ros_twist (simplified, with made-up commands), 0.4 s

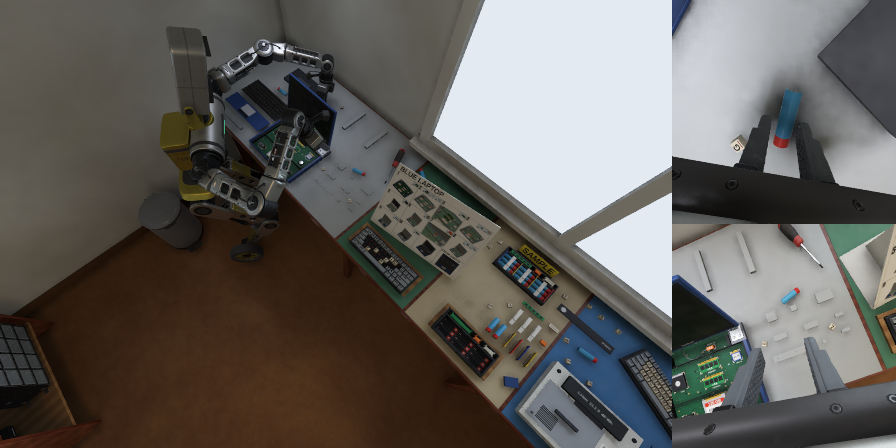R 490 -169 313, 43 19 -88, 41 -91 0, 44. L 540 313 32, -18 -16 -97, 43 88 -22, 27. Base. Camera 446 -934 1268, 4 41 -91, 99 -15 -2

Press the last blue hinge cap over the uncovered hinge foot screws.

right_twist: {linear: {x: 0.000, y: 0.000, z: 0.000}, angular: {x: 0.00, y: 0.00, z: 0.00}}
right_gripper: {position: 0.044}
left_twist: {linear: {x: -0.010, y: 0.018, z: 0.144}, angular: {x: 0.00, y: 0.00, z: 0.00}}
left_gripper: {position: 0.027}
cmd_vel: {linear: {x: 0.000, y: 0.000}, angular: {z: 0.000}}
